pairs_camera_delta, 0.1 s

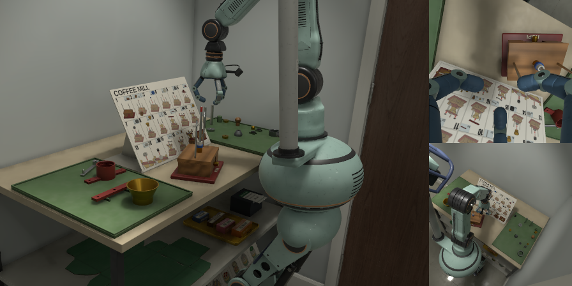R -8 -143 1494, -5 95 30, -64 20 -74, 47, tips 0 -31 132, 28 15 133, -27 15 132. Base. Camera 563, 6 -95 -32

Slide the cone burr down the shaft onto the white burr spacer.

position x=+18 y=+3 z=+48 rotation rx=+1.1 ry=-0.9 rz=-0.3 grip=-1 thumb thumb_x=+0 thumb_y=+0 thumb_z=+0 index index_x=+0 index_y=+0 index_z=+0 middle middle_x=+0 middle_y=+0 middle_z=+0 | base forward=+0 left=+0 turn_left=+0.0
